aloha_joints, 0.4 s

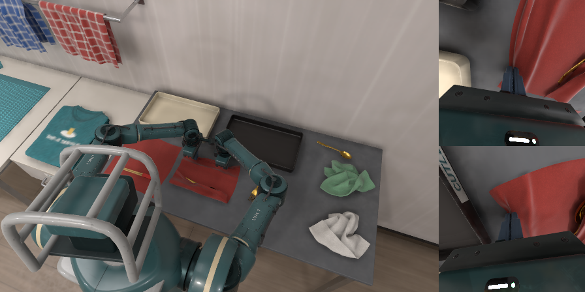R joints 76 15 -96 67 -99 76 145, 535 -72 13, 1 -1 -100, -100 2 -1, 2. L joints 79 15 -100 67 85 -74 -37, 537 74 14, 1 0 -100, -100 1 -1, 2. Torso joints 444. Base. Camera -62 -287 1122, 52 21 -83, 34 -94 -3
[1.377, 0.265, -1.751, 1.164, 1.480, -1.284, -0.650, 0.02, 1.333, 0.268, -1.675, 1.173, -1.735, 1.333, 2.526, 0.02, 0.444, 0.000, 0.000, 0.000]

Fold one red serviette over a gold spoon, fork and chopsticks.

[1.416, 0.302, -1.734, 1.254, 1.485, -1.325, -0.604, 0.01, 1.369, 0.302, -1.663, 1.258, -1.723, 1.373, 2.569, 0.01, 0.444, 0.000, 0.000, 0.000]
